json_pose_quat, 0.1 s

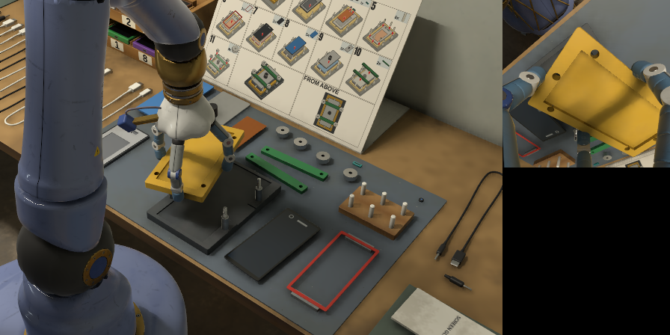R 374 98 95, 2 0 -100, 90 44 2, 107, tips 0 -57 149, 57 29 148, -56 28 149. Base. Camera -268 -530 865, 60 47 -65, 63 -78 2
{"arm": {"position": [0.374, 0.098, 0.095], "rotation": [0.011, 0.531, 0.847, 0.005], "gripper": 0.107, "thumb": [0.000, -0.057, 0.149], "index": [0.057, 0.029, 0.148], "middle": [-0.056, 0.028, 0.149]}, "base": [0.000, 0.000, 0.000]}

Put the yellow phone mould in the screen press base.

{"arm": {"position": [0.370, 0.082, 0.094], "rotation": [0.014, 0.601, 0.799, 0.009], "gripper": 0.092, "thumb": [0.000, -0.047, 0.149], "index": [0.028, 0.019, 0.148], "middle": [-0.028, 0.018, 0.148]}}
